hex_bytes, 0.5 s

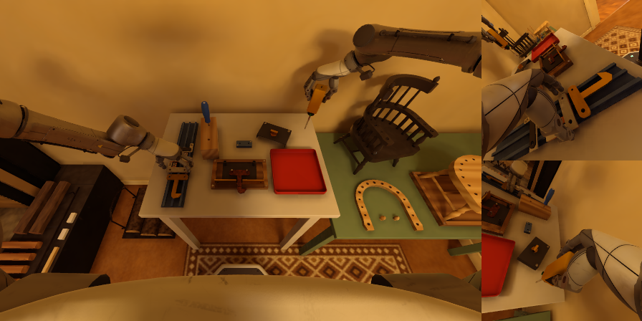R 291 457 609, 2 100 3, -90 0 43, 36, tips 14 23 134, 25 75 136, 7 75 136, -11 75 131. L -260 646 412, 2 100 0, -100 2 0, 87, tips 10 2 133, 26 -102 135, 7 -102 135, -11 -46 61. Base. Head 0 55. Camera 680, 0 82 57, 100 0 0

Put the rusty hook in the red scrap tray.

800800800800800800CCD8008008008008008008008008008008008007FE7F57168008008000F07F382F8038007BF8008007CA80080082187B800800800800800
